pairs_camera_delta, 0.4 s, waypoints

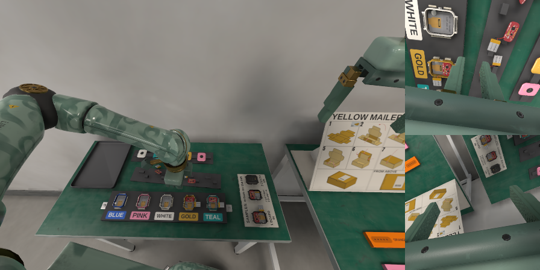R 282 -27 276, 0 68 74, -98 -16 15, 110. L -78 165 554, 0 67 74, 13 -74 66, 25. Base. Camera 584, 0 -68 -74

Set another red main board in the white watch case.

R: position x=+0 y=+0 z=+0 | L: position x=-22 y=-18 z=+28 rotation rx=+0.8 ry=+2.7 rz=+2.4 | base forward=+0 left=+0 turn_left=+0.0
